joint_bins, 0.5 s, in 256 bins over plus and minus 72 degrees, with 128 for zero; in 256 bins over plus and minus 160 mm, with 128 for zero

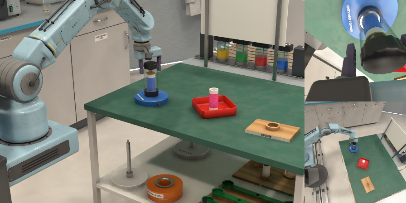R joints 1 55 9 73 -26 62 -73, 693 44 135, 0 0 -100, 92 -40 0, 68. Torso joints 557. Base. Camera -799 -1170 762, 73 57 -37, 61 -79 -2

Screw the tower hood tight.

144 131 149 127 105 132 35 240 128 128 128 128
